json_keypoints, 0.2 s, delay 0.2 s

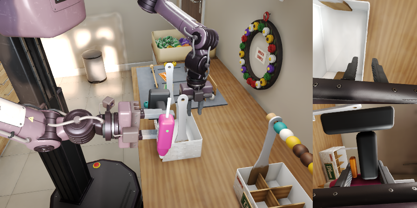R 485 -247 291, 91 38 -15, 14 4 99, 50. L 536 36 123, 0 0 -100, 94 34 0, 30. Base. Camera 569 -672 656, -20 79 -57, 98 22 -5
{"right": {"points": [375.6, -292.3, 308.8, 480.3, -248.4, 256.6, 490.2, -245.4, 325.8]}, "left": {"points": [536.2, 35.7, 243.1, 559.3, 44.2, 123.0, 512.1, 27.3, 123.2]}, "base": [0.0, 0.0, 0.000]}

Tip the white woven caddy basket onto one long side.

{"right": {"points": [375.4, -293.7, 308.9, 480.3, -249.7, 258.0, 489.9, -246.9, 325.0]}, "left": {"points": [535.5, 34.8, 227.1, 558.7, 43.2, 107.0, 511.5, 26.3, 107.2]}, "base": [0.1, 0.0, 0.000]}
